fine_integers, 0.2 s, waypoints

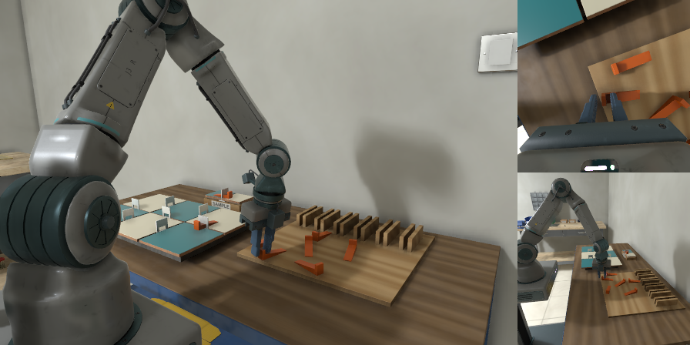R 483 0 856, 5 19 -98, 96 -26 0, 24. Base. Camera -132 -457 1202, 78 59 -21, 60 -80 -2
48348,-19,85592,-23900,-18251,-2387,2423,0,0,0

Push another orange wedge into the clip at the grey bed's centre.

48351,-11,85583,-23910,-18249,-2395,23,-1,0,0
